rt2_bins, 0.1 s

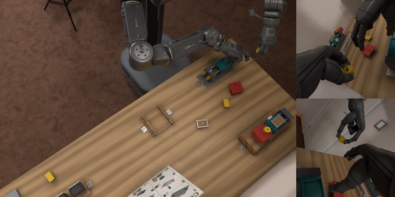R 526 29 936, 31 17 -93, 65 68 34, 71, tips 12 -3 104, 20 81 106, 5 81 105, -8 34 56, -18 33 50. L 560 131 959, 11 -4 -99, -76 64 -11, 18, tips 13 -24 105, 20 -55 105, 5 -54 105, -8 -36 47, -18 -35 43. Base. Camera 789 -659 1955, -31 23 -92, 59 80 0

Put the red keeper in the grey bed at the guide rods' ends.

0 140 122 122 123 131 138 30 128 128 128 128 128 128 128 128 128 128 128 128 128 128 128 128 128 128 128 128 128 247 128 128 128 128 128 128 128 128 128 128 128 128 128 128 128 128 128 128
